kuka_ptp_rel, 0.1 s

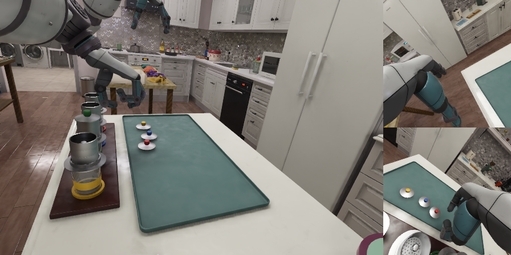R joints 134 58 -107 129 56 -75 78, 661 -195 145, 2 -5 -100, 100 -4 3, 13, tips 24 34 133, 26 82 136, 9 54 92. L joints 106 31 -38 94 49 -109 36, 819 189 383, 0 0 -100, -100 0 0, 119, tips 22 14 152, 30 -130 154, 6 -130 154. Torso joints 430. Camera 607 -798 353, 39 83 -39, 92 -38 11

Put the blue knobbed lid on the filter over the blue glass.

R: PTP_REL {A1 -0.73, A2 -2.34, A3 -1.01, A4 -2.48, A5 -0.67, A6 1.65, A7 1.08}
R: GRIP(13.8)
L: PTP_REL {A1 -0.08, A2 0.04, A3 0.01, A4 -0.03, A5 0.00, A6 0.08, A7 -0.04}
